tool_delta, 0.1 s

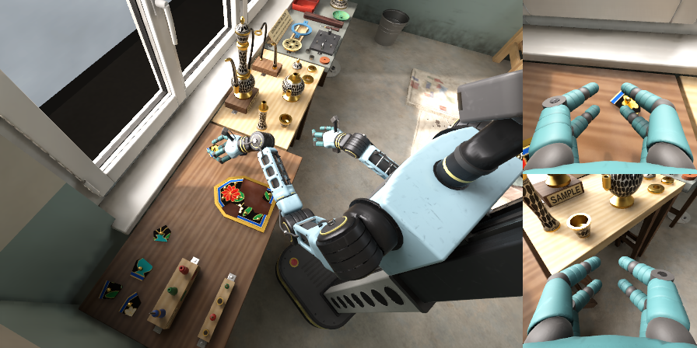R 288 801 657, -35 62 71, 90 2 43, 23, tips 19 -20 131, 19 20 131, -19 20 131, -19 -20 131. L -133 794 556, -79 57 23, 28 1 96, 29, tips 19 23 131, 19 -23 131, -19 -23 131, -19 23 131. Base. Camera 869, 5 87 49, 100 -6 0

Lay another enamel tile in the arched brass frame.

R500500500500500500501t500500500i500499500m500500500r500500500 L506531532501500498500t500501500i500499500m500500500 B500500500
